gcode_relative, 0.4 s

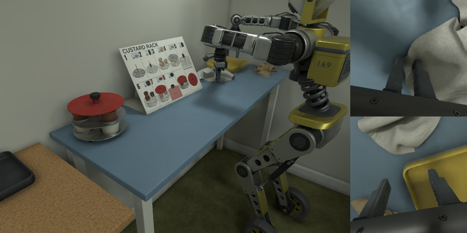R 534 -186 123, 0 0 -100, 100 10 0, 61. L 482 9 13, 1 0 -100, 73 -69 1, 16. Base. Camera -343 1077 463, 66 -59 -46, -66 -75 0

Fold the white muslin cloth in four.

T2 G91 G1 X-0.7 Y0.6 Z0.0 A0.0 B0.0 C0.0 S10.0
